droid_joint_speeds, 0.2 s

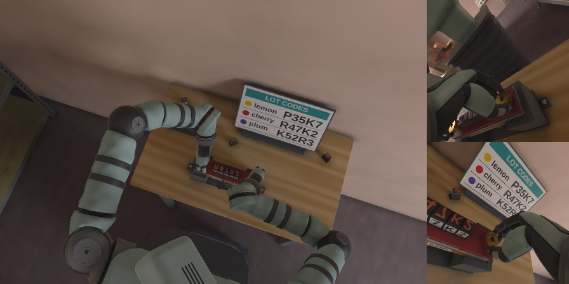R joints 44 32 -65 119 65 -135 146, 387 -89 959, 0 0 -100, 95 -32 0, 16, tips 10 24 104, 19 56 105, 5 50 103. L joints 98 27 -127 77 -44 76 24, 390 90 960, 0 0 -100, 96 28 0, 20, tips 16 -23 104, 20 -56 105, 4 -54 105. Torso joints 367. Base. Camera 101 -62 2256, 27 10 -96, 32 -95 -1

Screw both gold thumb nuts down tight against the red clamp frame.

[0.02, 0.02, -0.02, 0.00, -0.05, 0.11, -0.12, 0.99, -0.026, -0.044, 0.025, 0.005, 0.024, 0.010, 0.000, 0.008, 0.004, -0.01, 0.01, 0.01, -0.01, 0.03, -0.02, 0.06, 0.94, 0.012, 0.045, 0.021, 0.005, -0.028, 0.013, 0.000, -0.022, 0.008, 0.000, 0.000, 0.000, 0.00]
